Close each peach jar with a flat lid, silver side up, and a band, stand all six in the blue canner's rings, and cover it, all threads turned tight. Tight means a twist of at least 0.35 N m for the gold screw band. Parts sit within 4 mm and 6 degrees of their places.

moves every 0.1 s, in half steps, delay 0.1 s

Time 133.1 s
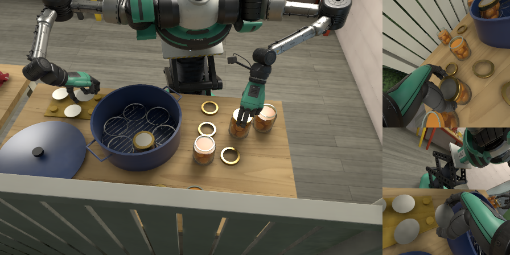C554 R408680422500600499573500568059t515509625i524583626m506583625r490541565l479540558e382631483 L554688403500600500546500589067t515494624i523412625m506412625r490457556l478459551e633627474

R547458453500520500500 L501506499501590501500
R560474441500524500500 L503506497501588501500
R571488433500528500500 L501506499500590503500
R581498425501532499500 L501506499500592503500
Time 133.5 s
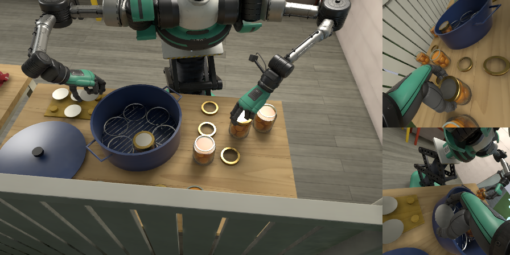C554 R419674411500600500583500555059t515509625i524583626m506583625r490541565l479540558e383633474 L554688403501600499589500545067t515495624i524412625m506412625r490457556l478459551e632629473

R591500415500538500500 L499506499501600501500
R597500408500540500500 L497506500501610501500
R601500403499542499500 L497506500501616501500
R601502403499542499500 L497506500501616501500e439508413
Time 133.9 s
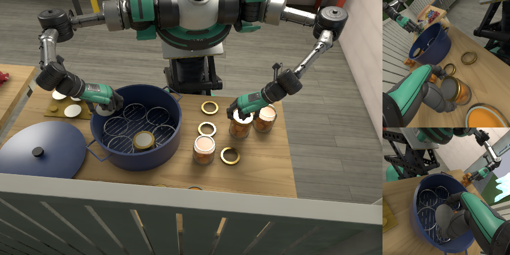C554 R439674393500600501595500531059t515509625i524583626m506583625r490541565l479540558e387638457 L554688403500600499596500473067t515495624i524412625m506413625r490457556l478459551e626633459

R601502403497542500500e537514422 L497506500501614501500
R601502403497542500500e543510422 L497506500500614500500e425496422
R601500403497544500500e550508423 L497506500501616499500e424490429
R601500403499544499500e557508425 L496504502501612499500
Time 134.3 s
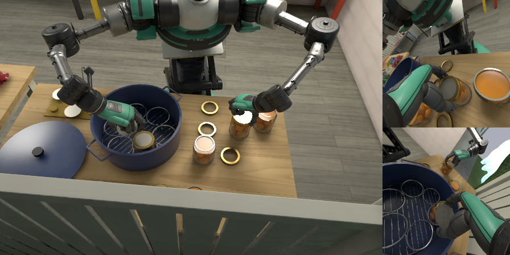C554 R459674373500600501600500501059t515509625i524583626m506583625r490541565l479540558e396641441 L554688403499600499547499412067t515495624i524412625m506412625r490457556l478459551e612632444

R601502403497542500500e564504426 L496504502501592499500
R603500402497542500500e573500428 L497504500501568499500
R603502405497542500500e578496431 L500504500501538499500
R603504405497542500500 L501504501501516499500
